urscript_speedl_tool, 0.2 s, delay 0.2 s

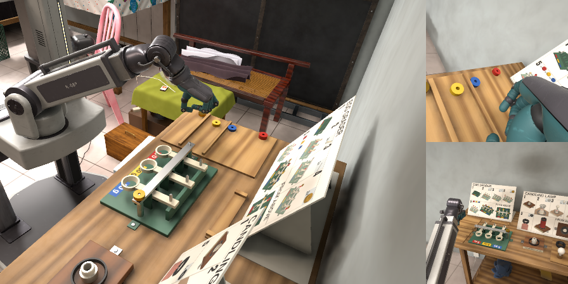R 5 555 856, 0 100 -1, 100 0 2, 17, tips 16 22 104, 17 73 105, 6 37 87, -8 31 78, -18 32 70. Base. Camera 658, 6 61 79, 100 -9 0

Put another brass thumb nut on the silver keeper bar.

speedl(in_tool([0.201, 0.110, 0.055, 0.03, -0.02, -1.44]), a=5)
rq_move(207)
set_thumb([0.000, 0.000, 0.000])
set_index([0.000, 0.000, 0.000])
set_middle([0.000, 0.000, 0.000])
set_ring([0.000, 0.000, 0.000])
set_little([0.000, 0.000, 0.000])
set_base([0.000, 0.000, 0.00])
